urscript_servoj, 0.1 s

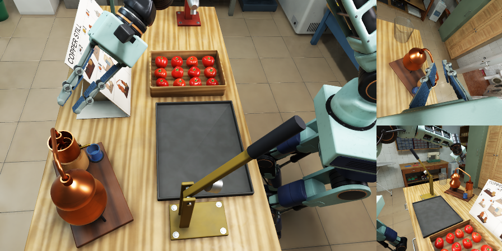R joints 13 42 37 71 28 34 53, 746 276 1183, 48 69 -55, 67 11 73, 22. Torso joints 374. Base. Camera 479 588 1597, 5 -58 -81, -98 -17 6
servoj([0.2317, 0.7332, 0.6536, 1.2425, 0.4805, 0.5901, 0.9273])
rq_move(214)
set_torso([0.374])
set_base([0.000, 0.000, 0.0000])

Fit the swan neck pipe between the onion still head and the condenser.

servoj([0.2416, 0.7064, 0.6493, 1.2344, 0.4823, 0.6268, 0.9428])
